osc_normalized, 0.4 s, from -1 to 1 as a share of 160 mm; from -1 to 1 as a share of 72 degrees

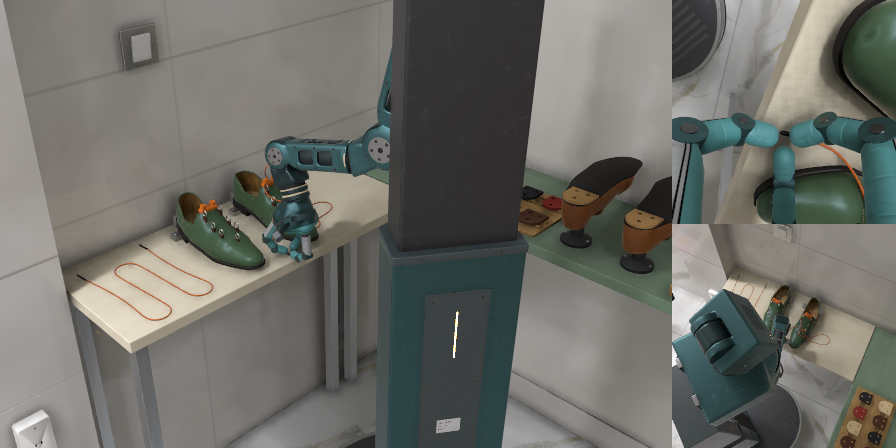R 276 239 5, 21 13 -97, 86 44 25, 12, tips 0 -14 137, 13 7 137, -13 7 137. Base. Camera -1230 386 934, 86 -14 -49, -17 -99 -1

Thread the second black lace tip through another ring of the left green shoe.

[0.045, 0.042, 0.079, -0.037, 0.000, 0.296, 0.83, 0.000, 0.000, 0.000, 0.000, 0.000, 0.000, 0.000, 0.000, 0.000, 0.000, 0.000, 0.000]
